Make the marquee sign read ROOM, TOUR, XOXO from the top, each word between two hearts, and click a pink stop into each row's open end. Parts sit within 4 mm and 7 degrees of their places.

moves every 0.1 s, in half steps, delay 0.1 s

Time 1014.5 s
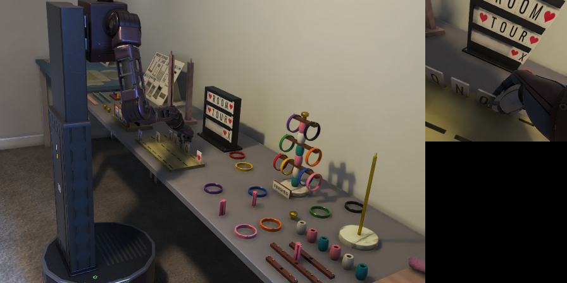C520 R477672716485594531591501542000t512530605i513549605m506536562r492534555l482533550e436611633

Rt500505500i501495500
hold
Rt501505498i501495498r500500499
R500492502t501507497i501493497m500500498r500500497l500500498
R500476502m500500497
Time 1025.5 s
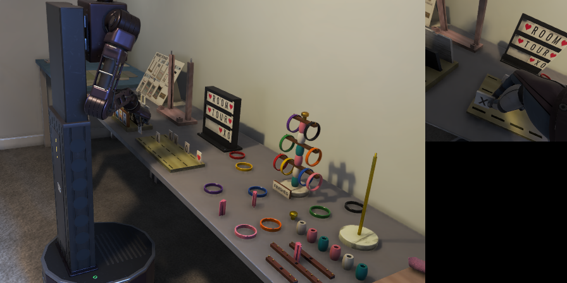C520 R427659736485594531591500542000t513531605i514543605m505536557r492534551l482533547e400614645

R593478472e567508476
R606494466502502500500
R612498466i500498498m500501499r500501499l500500499
R612500466
R612502466500502500500
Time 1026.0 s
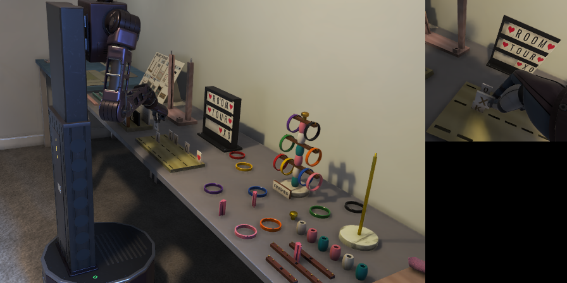C520 R450653729486593532591500541000t513531605i514543605m505537556r492534550l482534545e417615639

R612502466
R612500466502502498500
R610500465e582474474
R610500465500502498500e582470476
R610500465500502500500e577468481
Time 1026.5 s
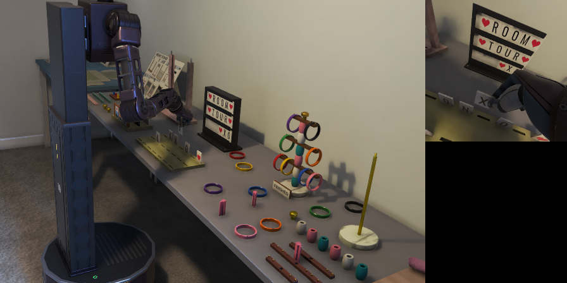C520 R478653719486593534592499540000t513531605i514543605m505537555r492535549l482534544e437611632

R610502465500502500500
R610502465
R610502467502502498500
R613504474
R613508482500502500500
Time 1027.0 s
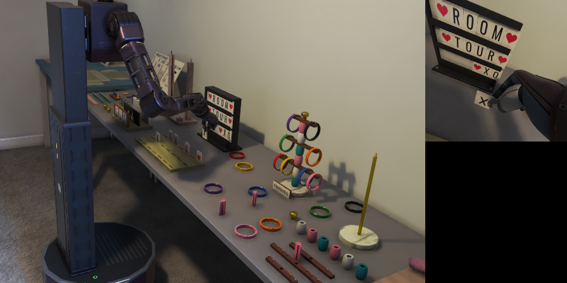C520 R506654711487593535592499539000t513531605i514543605m505537555r492535549l482534544e455603629

R610514500500502500500
R600522518
R582526531
R557522533
R534516527
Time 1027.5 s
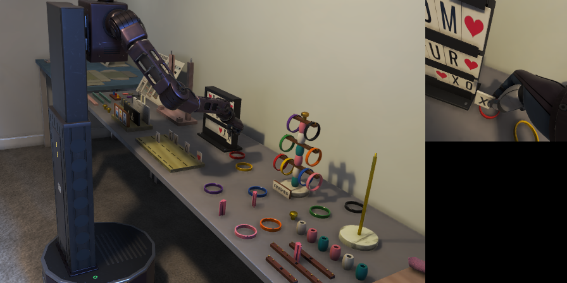C520 R533658711487593535592499538000t513531605i514543605m505537555r492535549l482534544e471598642

R518510515
R507504507
hold
R498500502
hold
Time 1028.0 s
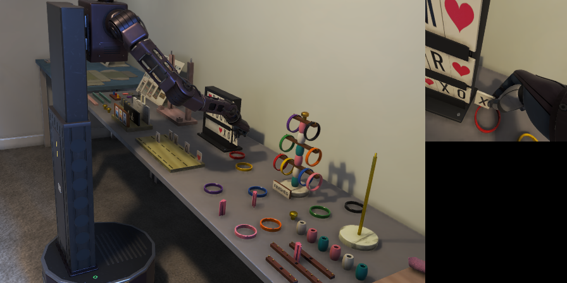C520 R538661715487593535592499538000t513532605i514544606m505537555r492535549l482534544e474597650

hold
hold
Rt502509497
R496498501
R494498501
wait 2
R498498500
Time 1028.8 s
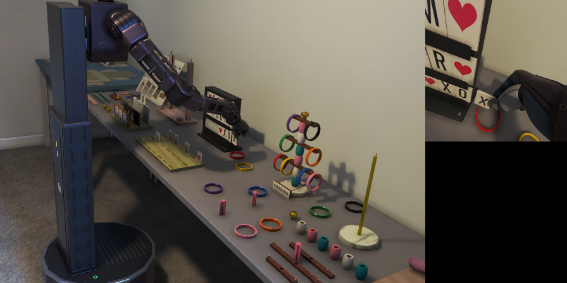C520 R537661715487593535592499538000t513532605i514544606m505537555r492535549l482534544e474598650

hold
R498498502
R497498508495498503500
R495496517493494507500
R491498525
R484498530
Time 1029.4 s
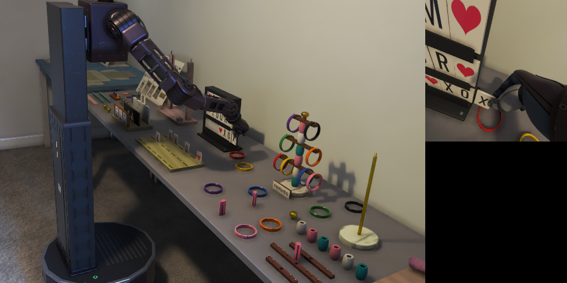C520 R537660717483593532592502540000t513532605i514544606m505537555r492535549l482534544e475597651

R480498529498500500500
R480498531
R482500529
R483502527
R489500518
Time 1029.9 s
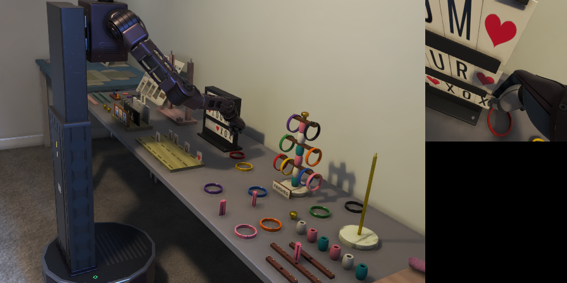C520 R533661724483594531591503540000t513532605i514544606m505537555r492535549l482534544e474598655

hold
hold
hold
R498500502t500504499i500498500
Rt500499500i500501500
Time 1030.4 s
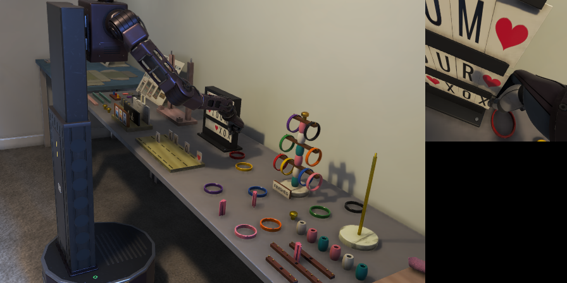C520 R532661726483594531591503540000t513532605i514544606m505537555r492535549l482534544e473599656

Rt500498500i500502500
R498500502t500496500i499504500
R498500500t501492500i499510500m500500502r500500502l500500501
R501500494t500493500l500499503
R509498481t500497500i500505500m500498504
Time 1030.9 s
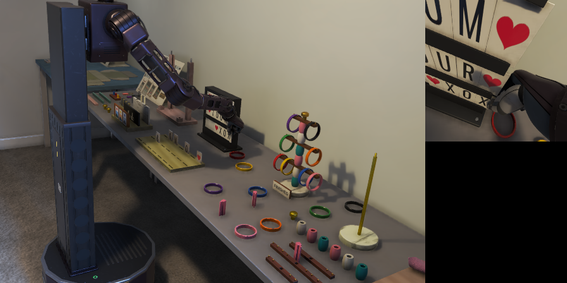C520 R532661726483594531591503540006t513526605i513551606m505537556r492535550l482534545e473599657

R512496466t500501500m500499504r500500502l500500503
R494490454m500500504
R465484447i500499500m500500502r500500502
R430480449m500500502l501500501
R407478453r500500502e455502402
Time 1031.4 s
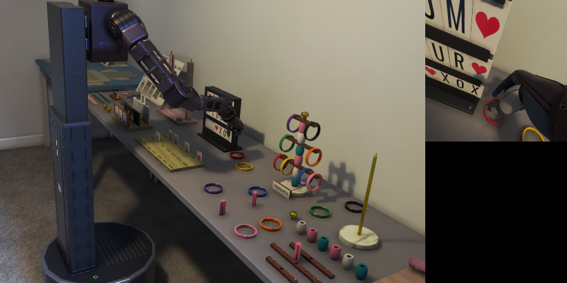C520 R530659715483594531591503540007t513526605i513554606m506536561r492535553l481534548e472598648

R391484462500498500500
R383490471500498500500l500500501
R380494476500498498500r500499501
R382496478
R387506481500498498500l500499501
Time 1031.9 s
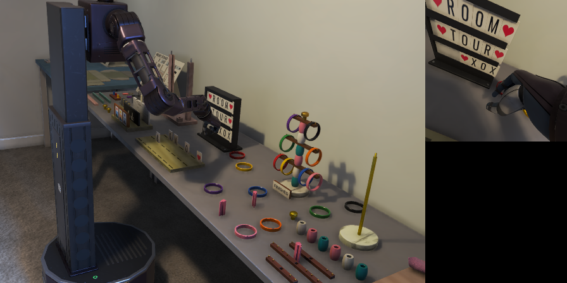C520 R502656706485594531591501541006t513526605i513553606m506536562r492534555l482534549e457600627

R399514486500498498500r500500501
R428524491
R458528494
R484524499
R494514501
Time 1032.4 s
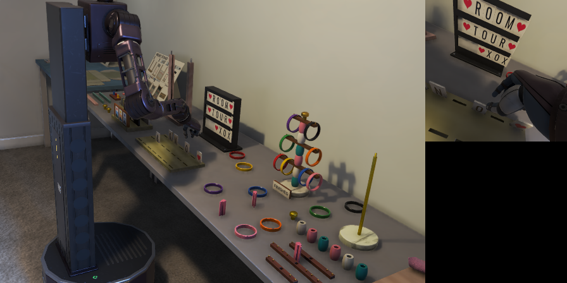C520 R484660703486594531591500542006t513526605i513553606m506536562r492534556l482533550e442603620

R500506502
hold
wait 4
R502500502
hold
hold
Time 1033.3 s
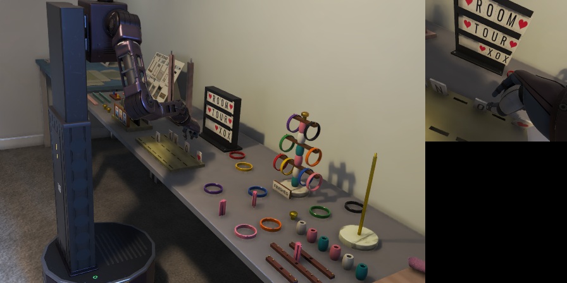C520 R484662703485594531591500542006t513526605i513553606m506536562r492534556l482533550e441603620

hold
R500512502
R500524502
R498534502
R498534502500500498500
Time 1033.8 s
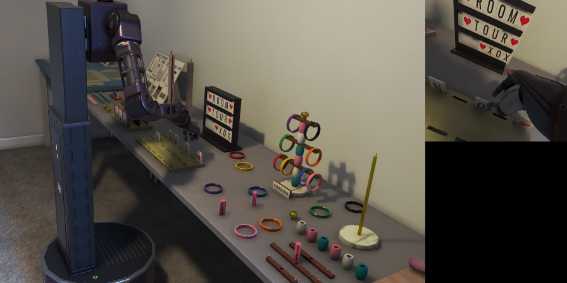C520 R484665703485594531591500542006t513526605i513553606m506536562r492534556l482533550e441604621

R500532500
R500528502t499507500i500493500
R500518502
R500510502t500507499i501492499
R500504502t500507499i501493499
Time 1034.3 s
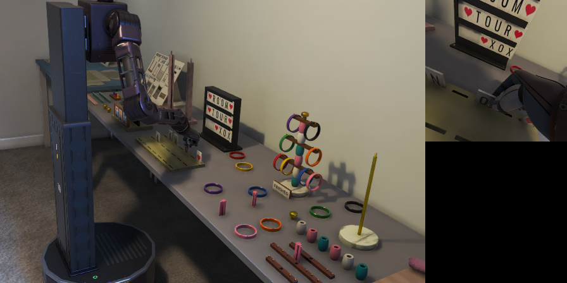C520 R484671703486594531591500542000t512531605i513548606m506536562r492534556l482533550e439606624

Rt501505498i501494498r500500499l501500499
Rt501507497i502492497m500500498r500500497l501500498
Ri501492497m500500497
Rt500508498l500500498
R500490500m500500497r500500498l500500498
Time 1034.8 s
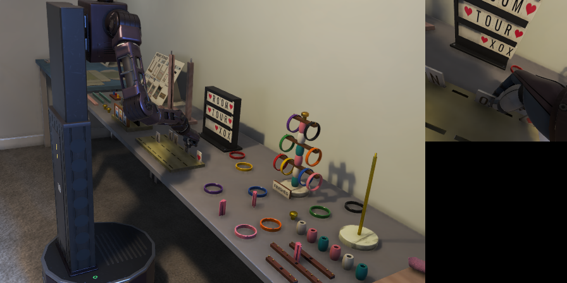C520 R484672703486594531591500542000t513533604i514545606m506536560r492534553l482533549e439607624

R500472500m500500497r500500498
R500450502r500500498l501500498
R500432502
R512428502t501508497i501492497m500501498r500501498l500501498
R536436503
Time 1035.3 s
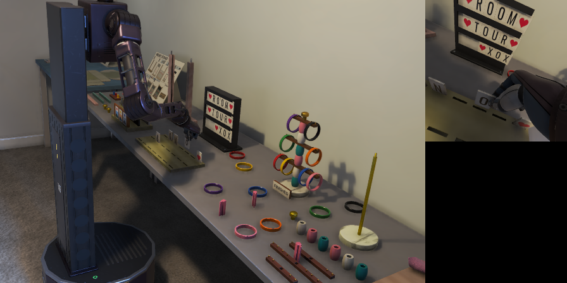C520 R484661703486594531591500542000t512533605i514545606m506536557r492534551l483533546e440604621

R564456504502502500500e560474497
R591478504e569476511
R609492506504504501500
R615500507
R614506513502504500500
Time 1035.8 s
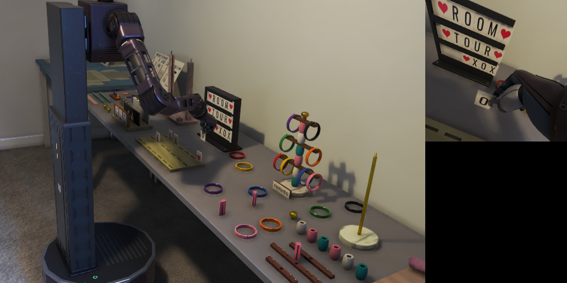C520 R504653704486593533592499540000t512533604i514545606m506537555r492535549l482534545e454599622

R613510519502504498500
R603516527
R597524536
R578526541
R554522536
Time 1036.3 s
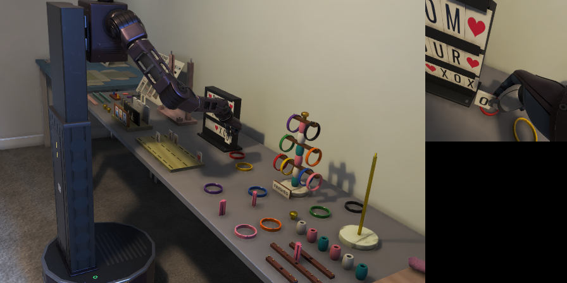C520 R531658710487593535592499539000t512533604i514545606m506537555r492535549l482534545e470597637

R532514526
R518508515
hold
hold
R498500502
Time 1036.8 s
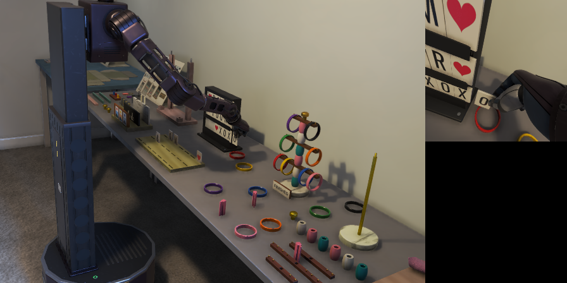C520 R538661715487593535592499539000t512533604i514545606m506537555r492535549l482534545e475596649

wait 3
R498498500
hold
R496498497
Rt502507498l500501500
hold
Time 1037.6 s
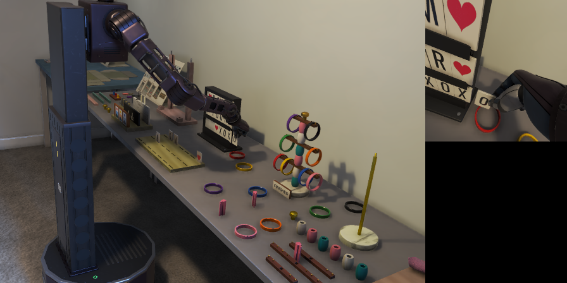C520 R538661715487593535592498539000t512533604i514545606m506537555r492535549l482534545e475596649

R498498502
hold
R497498504
R494498509500502502500
R491498517498502502500
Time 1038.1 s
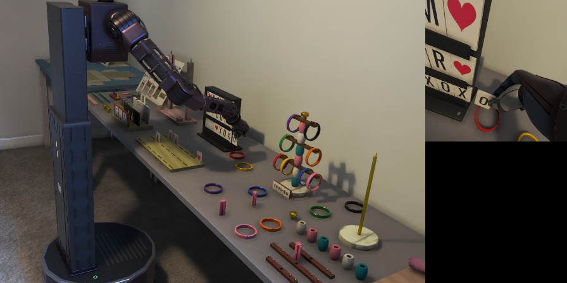C520 R538661715487593535592498538000t513533605i514545606m506537555r492535549l482535545e475596649

R487498524
R482498529
R480498533
R480500531
R480500529
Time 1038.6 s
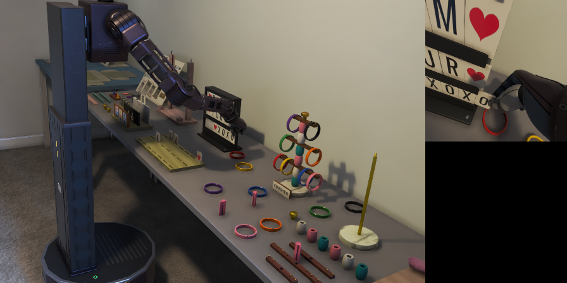C520 R535660721487593534593499538000t513533605i514545606m506537555r492535549l482535545e474598652

R483500527
R489500516
hold
hold
R498500502t501506498i501494498
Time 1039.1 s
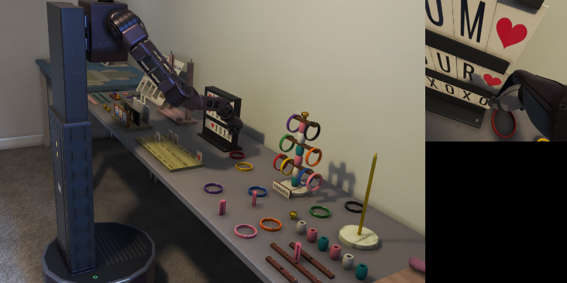C520 R532661725487593534593500538000t513533605i514545606m506537555r492535549l482535545e472600655

R497502504t500502499i500498499
Rt500499500i500501500
Rt500497500i499503500
R498500500t500495500i499505500
R501500494t500493500i499509500m500499503r500500502l500500501
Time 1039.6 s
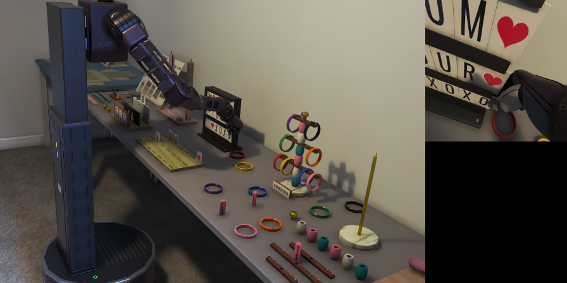C520 R532661726487593534593500538000t512531605i514546605m506537555r492535549l482535545e472600655

R509498481t500495500i499509500m500499504
R512496466t500498500i499504500m500501503l501498503
R494490454m500501503r500500502
R467484445i500499500m500500502l500499503
R438478438m500500502r500500502e469496405
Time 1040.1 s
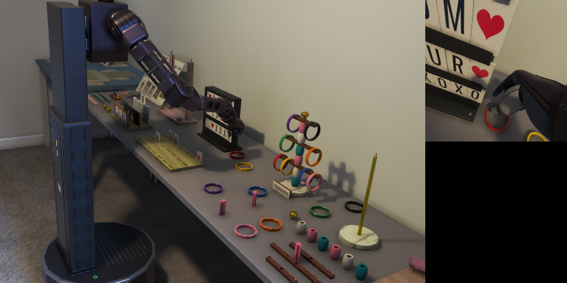C520 R532660718487593534593500538008t512525605i513554605m506537560r492535552l483533548e472599650

R417478432500498500500i500499500
R412482423m500500501r500500502l500500501
R416490415498496502500
R423494411498496502500
R425498409498496500500m499500501r500499501
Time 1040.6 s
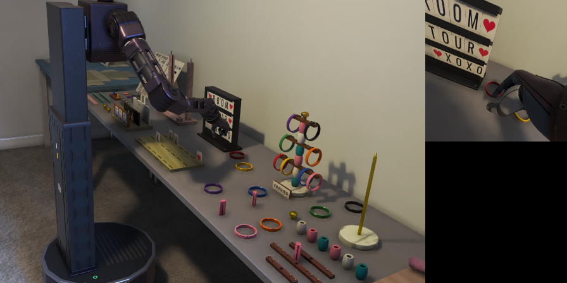C520 R513656699486593533592500539007t512526605i513553605m506537561r492535555l482533550e462596625

R431504412498496500500
R439512420498496500500
R456522443
R473528469500498502500
R490524488
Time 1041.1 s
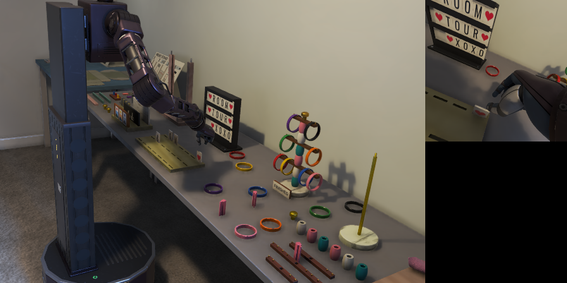C520 R498659680486594532591500541007t512526605i513553605m505537562r492534556l482533550e451587607

R496514497
R500506502
hold
hold
hold
hold
